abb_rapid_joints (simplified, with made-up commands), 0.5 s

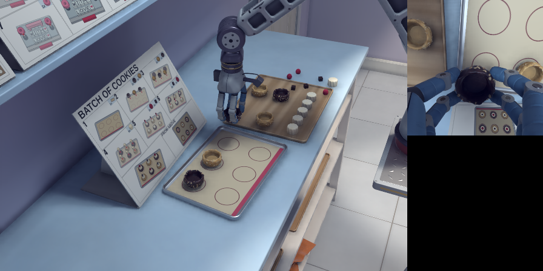R joints -22 29 99 -1 52 -73, 814 208 963, 0 -1 -100, -10 100 -1, 38, tips 19 -27 146, 18 28 146, -18 27 146, -18 -27 146. Torso joints 385. Camera 328 1240 1743, 39 -69 -60, -88 -46 -5
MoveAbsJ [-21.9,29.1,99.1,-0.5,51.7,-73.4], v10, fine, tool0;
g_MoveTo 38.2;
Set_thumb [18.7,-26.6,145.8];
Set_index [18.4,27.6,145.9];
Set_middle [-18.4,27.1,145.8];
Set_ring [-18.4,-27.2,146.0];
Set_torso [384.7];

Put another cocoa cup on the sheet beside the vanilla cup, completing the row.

MoveAbsJ [-23.8,32.0,98.4,0.2,49.5,-71.2], v80, fine, tool0;
g_MoveTo 23.5;
Set_thumb [18.5,-19.9,143.5];
Set_index [18.4,15.0,142.6];
Set_middle [-18.4,15.9,142.6];
Set_ring [-18.4,-15.2,142.7];
